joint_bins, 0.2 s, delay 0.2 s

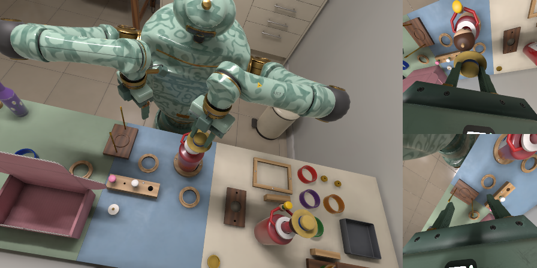R joints 133 44 -83 134 -93 115 -83, 318 -152 1061, -1 0 -100, 67 74 0, 76. L joints 137 27 -88 111 150 -108 90, 418 58 1110, 17 -9 -98, 50 87 1, 39. Torso joints 230. Base. Camera 735 -12 1678, -50 11 -86, -11 98 18

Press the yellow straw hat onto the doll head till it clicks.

128 128 128 128 128 128 128 176 128 128 128 128 128 128 128 67 128 128 128 128
